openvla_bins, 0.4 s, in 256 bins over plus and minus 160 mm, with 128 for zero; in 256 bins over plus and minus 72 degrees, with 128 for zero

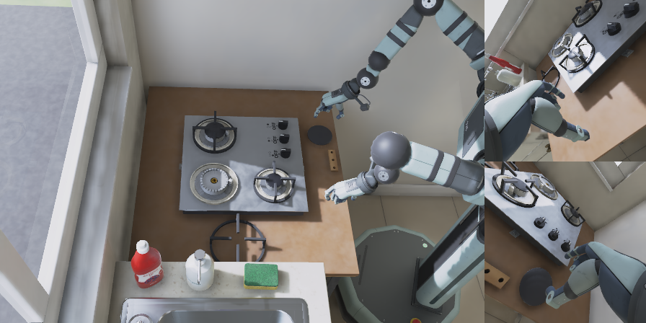R 301 -159 1726, -7 64 77, -100 -10 0, 44, tips 13 2 100, 13 81 105, 5 37 62, -9 34 55. L 307 116 1543, -4 54 84, 100 -3 7, 48, tips 13 4 104, 13 -75 100, 5 -37 62, -8 -34 55. Base. Camera 1429, 6 -58 -81

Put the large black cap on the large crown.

112 126 196 103 114 108 93 128 133 126 128 121 124 128 128 128 128 128 128 128 84 181 149 121 124 92 128 120 121 128 133 125 128 128 128 128 128 128 128 128 128
